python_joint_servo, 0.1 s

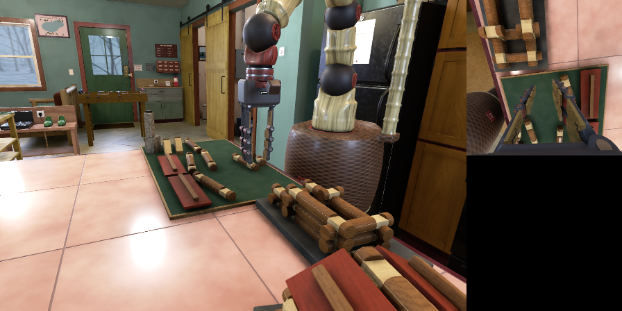R joints -8 10 30 93 1 47 122, 575 83 130, 0 1 -100, 91 -41 0, 39. Torso joints 293. Camera 1075 524 331, -66 -69 -30, -73 68 1
arm.servo_j([-0.143, 0.171, 0.531, 1.621, 0.016, 0.812, 2.128])
arm.gripper.move(0.039)
torso.move(0.293)

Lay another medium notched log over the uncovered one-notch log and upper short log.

arm.servo_j([-0.053, 0.134, 0.547, 1.667, 0.003, 0.792, 2.053])
